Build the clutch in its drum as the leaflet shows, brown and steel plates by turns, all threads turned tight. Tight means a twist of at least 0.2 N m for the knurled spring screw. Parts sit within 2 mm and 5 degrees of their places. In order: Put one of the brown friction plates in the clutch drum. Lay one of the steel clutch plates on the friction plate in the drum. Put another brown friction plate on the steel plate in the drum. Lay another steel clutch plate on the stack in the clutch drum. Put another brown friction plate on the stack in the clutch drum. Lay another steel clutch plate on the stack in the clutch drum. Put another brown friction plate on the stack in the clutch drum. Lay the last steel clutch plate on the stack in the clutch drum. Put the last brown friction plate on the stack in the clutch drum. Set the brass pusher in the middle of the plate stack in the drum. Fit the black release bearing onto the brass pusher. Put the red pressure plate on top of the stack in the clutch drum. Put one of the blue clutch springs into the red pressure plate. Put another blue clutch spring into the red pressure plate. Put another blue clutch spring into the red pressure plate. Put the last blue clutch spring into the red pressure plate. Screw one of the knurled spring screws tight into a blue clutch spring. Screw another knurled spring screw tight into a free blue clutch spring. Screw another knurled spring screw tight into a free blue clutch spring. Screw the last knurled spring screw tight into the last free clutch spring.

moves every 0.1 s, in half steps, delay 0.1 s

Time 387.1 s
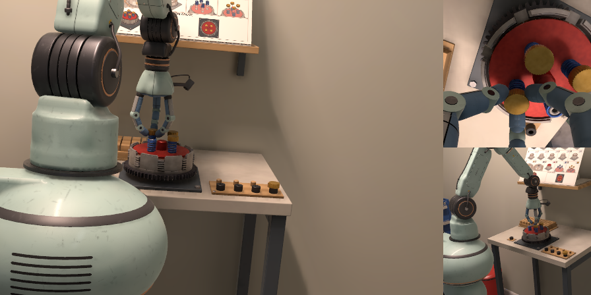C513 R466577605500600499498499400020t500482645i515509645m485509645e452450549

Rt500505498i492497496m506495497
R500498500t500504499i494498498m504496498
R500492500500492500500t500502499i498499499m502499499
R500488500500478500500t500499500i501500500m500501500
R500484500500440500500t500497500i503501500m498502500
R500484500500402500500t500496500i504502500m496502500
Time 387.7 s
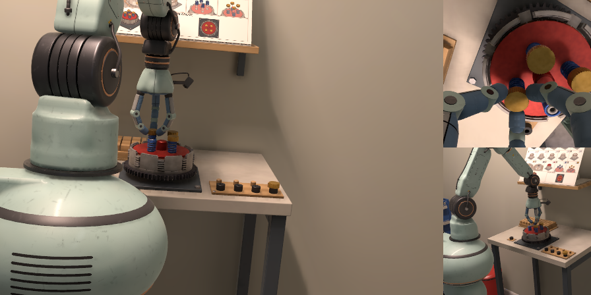C513 R466575605500600499511499401024t500480646i517510646m483510646e452450549

R500490500500386500500t500494500i506503500m495503500
R500498500500382500500t500496500
R500500500500382500500m497502501
R500500500498382501500
R500500500498382501500t500499501i501501501
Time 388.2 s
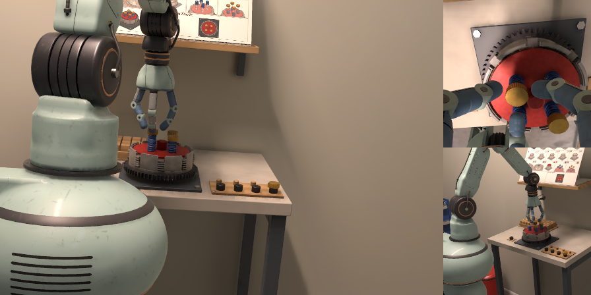C513 R466573605501600500588499452036t500474646i523513646m478513646e452449547

R500500500500380500500m499500500
R500500500500380500500t500499500
R500500500500382500500
R500500500498380501500
R500500500498380501500
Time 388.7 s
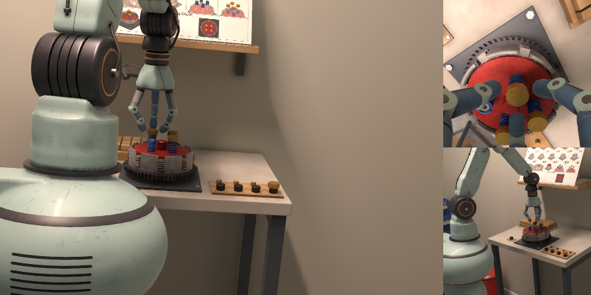C513 R466573605501600500575499566038t500473646i524514647m477513646e452449547

R500500500500380500500
R500500500500382500500
R500500500500382500500
R500500500500380500500
R500500500500380500500
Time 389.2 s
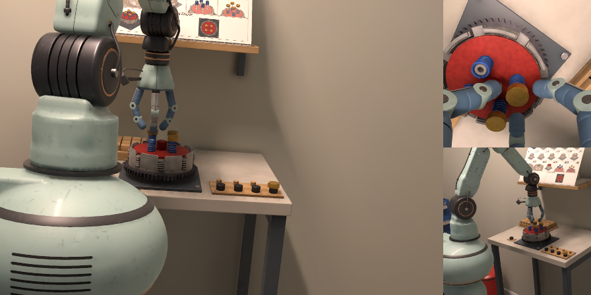C513 R466573605500600500484500599038t500473646i524514647m477513646e452449547

R500500500497382499500
R500500500499382498500
R500500500500382500500i499499500
R500500500500384500500t500503499i495497498m505498498
R500502500500380500500t500502500i498499500m502499500
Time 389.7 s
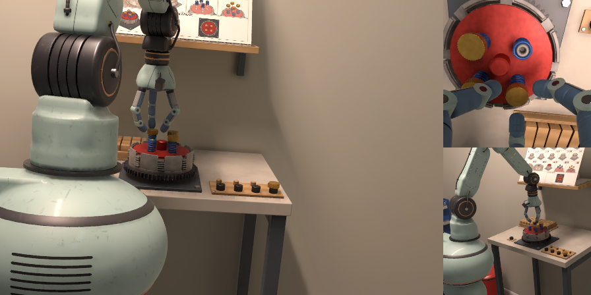C513 R466573605500600500402500519038t500473646i523513647m477513646e452449547

R500506500500380500500t500503499i495497498m504498499
R500510500500380500500t500499501i501501501m498501501
R500514500499380498500t500503499i495497498m504498498
R500514500499388498500t500504501i497498501m503498501
R500508500500432500500t500511501i492496501m508495501
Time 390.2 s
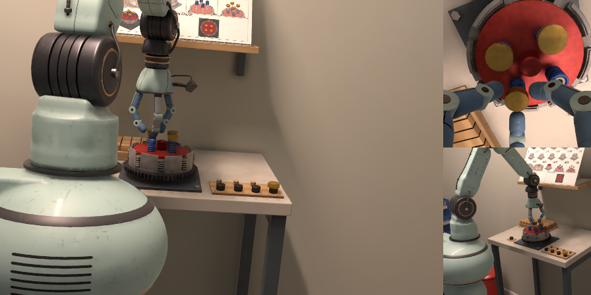C513 R466576605501600500439500421029t500476646i519511646m481511645e452449548

Rt500501500i498499500m501499500
Rt500504497i493496496m506496496
R500500500500504500500t500506495i490494493m510495493
R500500500500512500500i491494495m510495495
R500498500500526500500t500508497i490494495m510495495
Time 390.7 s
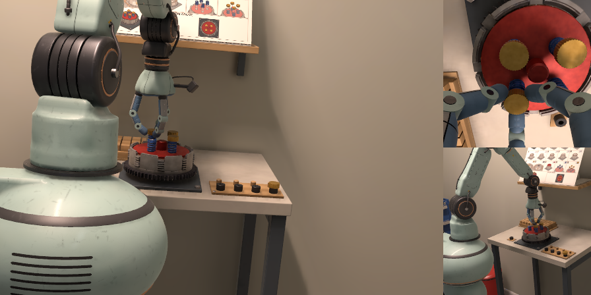C513 R466577605500600500456500410021t500481645i515509646m484509645e452450549

R500498500500562500500i489494495
R500498500500600500500m510494496
R500498500500614500500t500508497i488494494m511493495
R500498500500618500500i487494494
R500500500500618500500
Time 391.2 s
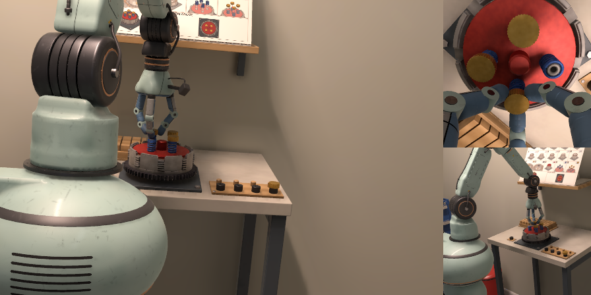C513 R466576605500600500406500467020t500481645i516508646m484509645e452450549

R500500500500620500500
R500498500500618500500
R500500500500620500500
R500500500502620499500
R502498499502620499500
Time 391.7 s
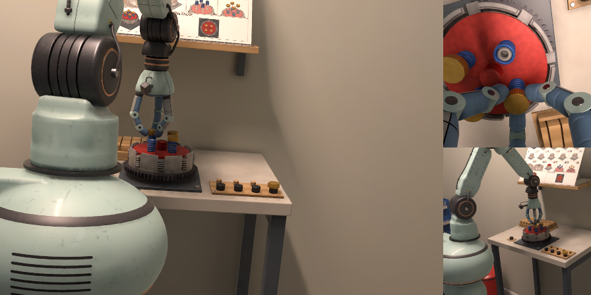C513 R466577606500600500429500570020t500481645i516508646m485509645e452450549

R501500497500616500500
R500500500500618500500
R500500500500618500500i487494493m510492494
R499500498501620502500
R499500498501618502500
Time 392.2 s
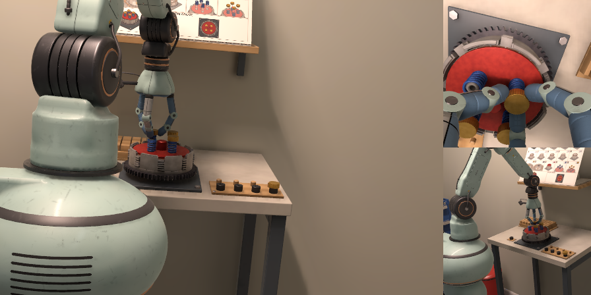C513 R466577606501600500530500595020t500482645i515509646m484509646e452450549

R501500497500618500500
R499500498500620500500
R499500498500618500500
R499500498500618500500
R499500498500620500500
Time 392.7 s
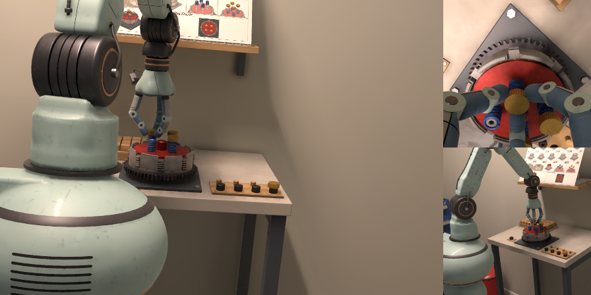C513 R466577606500600500599500515020t500482645i515509646m484509645e452450549

R499500498500618500500
R499500498500616500500
R499500498500620500500
R499500498500618500500
R499500498500620500500
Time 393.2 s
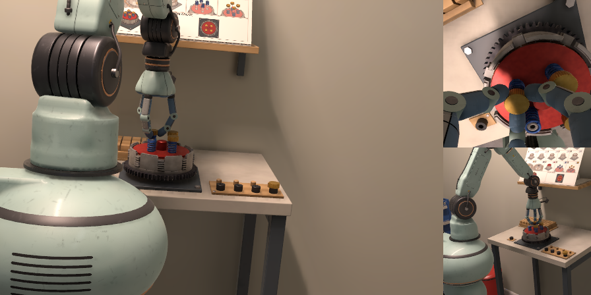C513 R466577605500600500558500418020t500482646i516508646m484509645e452450549

R500500500500610500500
R500500500500570500500
hold
hold
hold
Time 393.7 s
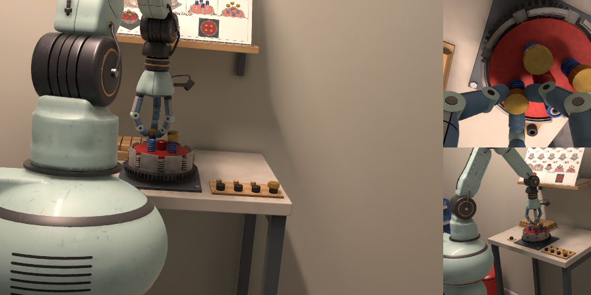C513 R466577605500600500498500400020t500481646i515508646m484509645e452450549

R498490501498492501500t500504498i493497497m505496497
R498482501498478501500t500499500i500499500m501500500
R500478500500440500500t500498500i502501500m498501500
R500480500500404500500t500496500i503501500m497503500
R500490500500386500500t500495500i506503500m495504500
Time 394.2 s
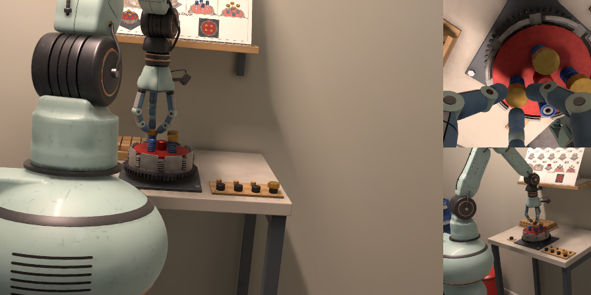C513 R466573605500600500530500405023t500480646i517509646m483509645e452449548

R501498502500382500500t500495501m495503501
R501500502500382500500i504503500m496502501
R500502500500382500500
R500502500498380501500t500499500
R500500500498380501500t500499500i501501500m499501500
